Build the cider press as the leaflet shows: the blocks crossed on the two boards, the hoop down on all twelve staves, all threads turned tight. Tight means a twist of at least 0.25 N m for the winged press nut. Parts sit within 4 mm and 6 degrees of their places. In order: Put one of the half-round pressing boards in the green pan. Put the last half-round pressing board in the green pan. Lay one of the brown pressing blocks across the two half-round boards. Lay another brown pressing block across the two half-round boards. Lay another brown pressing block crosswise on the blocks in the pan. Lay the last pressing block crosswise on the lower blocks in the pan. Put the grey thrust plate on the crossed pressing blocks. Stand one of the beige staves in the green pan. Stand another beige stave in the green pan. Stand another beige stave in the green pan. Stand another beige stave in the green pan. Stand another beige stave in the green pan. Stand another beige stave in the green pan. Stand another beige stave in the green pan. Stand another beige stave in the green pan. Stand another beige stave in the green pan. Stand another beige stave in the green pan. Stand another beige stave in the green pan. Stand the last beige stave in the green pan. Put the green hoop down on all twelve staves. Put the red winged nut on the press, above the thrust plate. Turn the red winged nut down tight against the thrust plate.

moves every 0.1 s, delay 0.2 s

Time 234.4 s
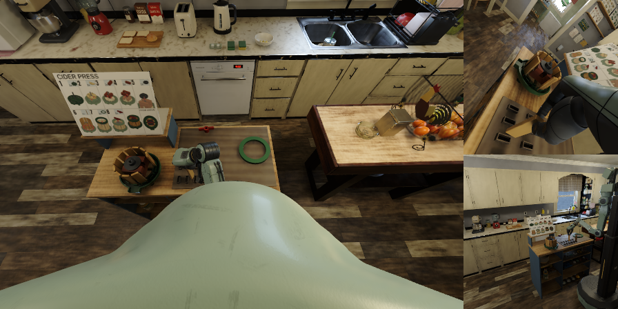C560 R445689341499598517403495524000t519544648i522568650m508552578r486550570e500665252

R447495500501510502500m500502499r500502498
R448495500501511502500
R448495501501511501500
R448495501500510501500
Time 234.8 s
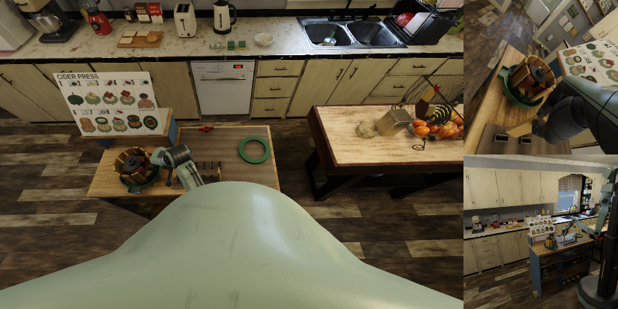C560 R422687341502598518408494539000t519544648i522568650m508554576r486551567e495664256

R448495501500510501500
R451496500501510501500
R460500500501508501500
R473505500501505501500
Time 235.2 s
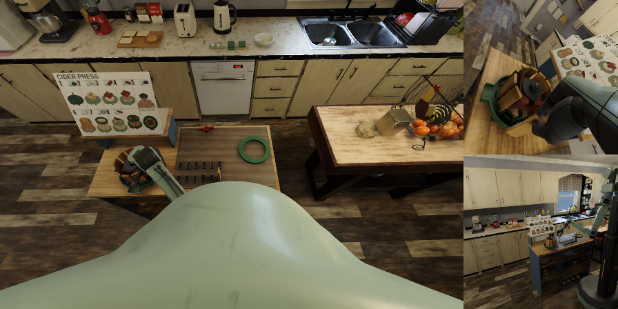C560 R400685341504598517416494553000t519544648i522568650m508554576r486552567e485662263

R487505500
R497502500500501501500
hold
hold
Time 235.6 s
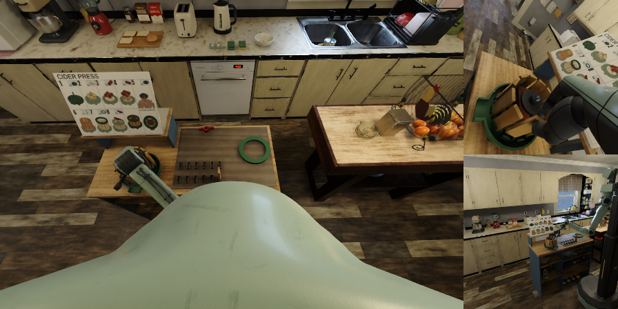C560 R390686341505598518419494559000t519544648i522568650m508554576r486552567e477660266

R499505501501501500500t502511497
R499509502
R499513501
R500515500500501500500
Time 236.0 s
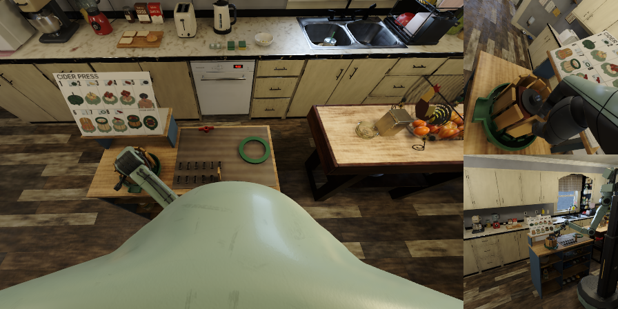C560 R390687341505598518420493560000t519544648i522568650m508554576r486552567e477660265

R501517500
R500516500
R500510500
hold
